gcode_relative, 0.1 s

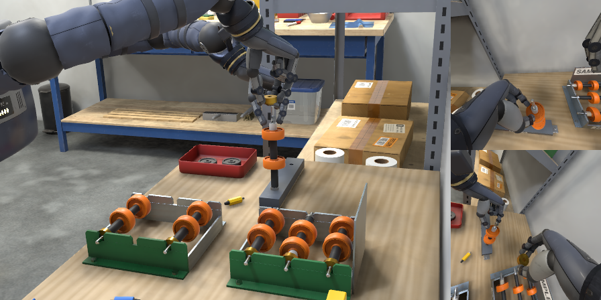R 688 -53 267, 0 0 -100, 75 66 0, 20, tips 14 26 124, 25 61 126, 6 61 125, -10 43 56, -22 41 51. L 675 96 179, 15 -45 -88, -97 -25 -4, 12, tips 15 -26 124, 16 -60 126, 7 -45 63, -10 -43 56, -22 -41 51. Base. Camera 805 -1069 523, -19 92 -33, 98 18 -4

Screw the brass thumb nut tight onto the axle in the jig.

T1 G91 G1 X0.0 Y0.0 Z0.0 A0.0 B0.0 C0.0 S5.4
T1 M100 (thumb) 1.0 0.5 0.0
T2 G91 G1 X-7.6 Y8.6 Z-5.1 A-4.0 B-1.7 C1.6 S17.2
T2 M100 (thumb) -0.1 -1.7 0.0
T2 M100 (middle) 0.0 -0.1 2.4
T2 M100 (ring) 0.0 0.4 2.0
T2 M100 (little) 0.5 0.7 1.0
